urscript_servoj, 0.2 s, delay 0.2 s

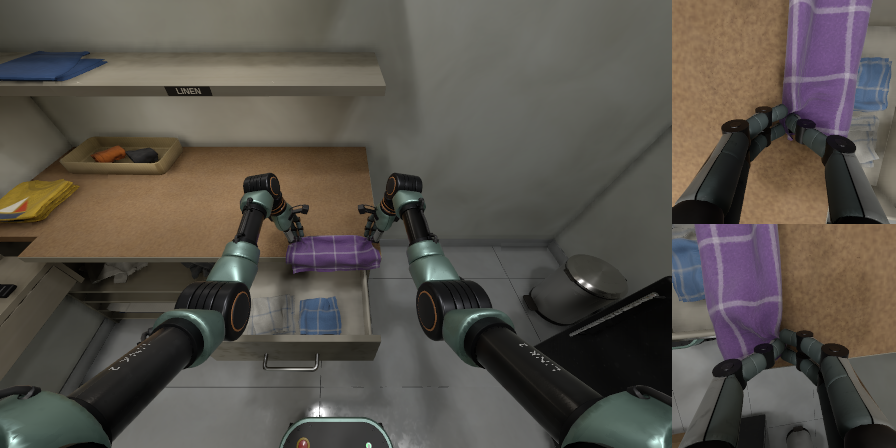R joints 44 -7 53 9 -88 6, 659 -113 823, 12 25 -96, 99 -4 12, 0, tips 0 -8 145, 12 3 146, -12 3 146. L joints 43 -6 53 11 -88 5, 659 125 823, 12 -26 -96, -99 -3 -12, 0, tips 0 11 147, 12 -4 148, -12 -4 147. Torso joints 705. Base. Head 0 48. Camera 134 0 1465, 67 0 -75, 0 -100 0
servoj([0.7607, -0.1234, 0.9181, 0.1546, -1.5328, 0.1078]) # right
rq_move(255) # right
set_thumb([0.000, -0.008, 0.145]) # right
set_index([0.012, 0.003, 0.146]) # right
set_middle([-0.012, 0.003, 0.146]) # right
servoj([0.7559, -0.0962, 0.9284, 0.1856, -1.5401, 0.0817]) # left
rq_move(255) # left
set_thumb([0.000, 0.011, 0.147]) # left
set_index([0.012, -0.004, 0.148]) # left
set_middle([-0.012, -0.004, 0.147]) # left
set_torso([0.705])
set_base([0.000, 0.000, 0.0000])
set_head([-0.0006, 0.8373])

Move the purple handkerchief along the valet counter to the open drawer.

servoj([0.7731, -0.1225, 0.8962, 0.1564, -1.5234, 0.1068]) # right
set_thumb([0.000, -0.002, 0.139]) # right
set_index([0.012, 0.003, 0.143]) # right
set_middle([-0.012, 0.002, 0.142]) # right
servoj([0.7681, -0.0954, 0.9054, 0.1872, -1.5295, 0.0801]) # left
set_thumb([0.000, 0.008, 0.143]) # left
set_index([0.012, -0.006, 0.146]) # left
set_middle([-0.012, -0.008, 0.145]) # left
